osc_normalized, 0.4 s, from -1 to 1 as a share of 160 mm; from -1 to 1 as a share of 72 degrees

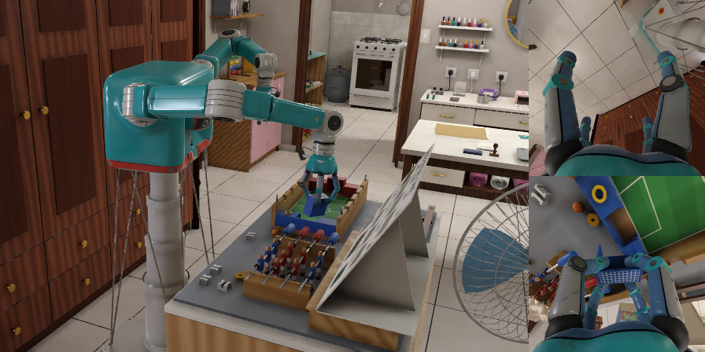R 556 -289 128, -2 -13 -99, 100 3 -2, 34, tips 0 -23 123, 24 0 122, 0 24 123, -25 0 123. L 271 361 186, -1 0 -100, 0 -100 0, 126, tips 0 73 123, 73 0 123, 0 -73 123, -73 0 123. Base. Camera 649 -1681 675, -16 93 -33, 98 19 4

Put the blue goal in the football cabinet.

[-0.040, 0.037, 0.006, 0.001, -0.030, -0.217, 0.44, 0.000, 0.000, 0.000, 0.000, 0.000, 0.000, 0.000, 0.000, 0.000, -0.006, 0.000, 0.005, 0.000, 0.000, 0.000, 0.000, 0.000, 0.000, -1.00, 0.000, 0.000, 0.000, 0.000, 0.000, 0.000, 0.000, 0.000, 0.000, 0.000, 0.000, 0.000, 0.000, 0.000, 0.000]
